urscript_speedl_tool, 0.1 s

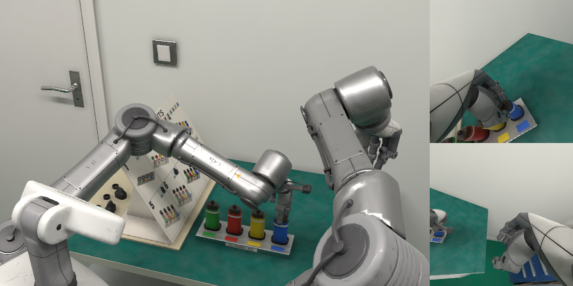R 308 548 841, 0 100 0, 68 0 74, 39, tips 14 23 134, 25 78 135, 6 78 135, -11 43 72. L 183 854 1075, 0 100 -5, -30 -5 -95, 20, tips 15 -29 134, 26 -66 135, 7 -65 134, -11 -47 60. Base. Camera 959, 0 50 86, 100 0 0

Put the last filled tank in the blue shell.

speedl(in_tool([0.000, 0.000, 0.000, 0.00, 0.00, 0.00]), a=5) # right
rq_move(159) # right
set_thumb([0.000, 0.000, 0.000]) # right
set_index([0.000, 0.000, 0.000]) # right
set_middle([0.000, 0.000, 0.000]) # right
set_ring([0.000, 0.000, 0.000]) # right
speedl(in_tool([-0.044, -0.002, -0.039, 0.00, 0.00, 0.00]), a=5) # left
rq_move(189) # left
set_thumb([-0.005, 0.030, 0.004]) # left
set_index([0.000, -0.038, 0.000]) # left
set_middle([0.000, -0.052, 0.000]) # left
set_ring([0.000, -0.002, 0.014]) # left
set_base([0.000, 0.000, 0.00])
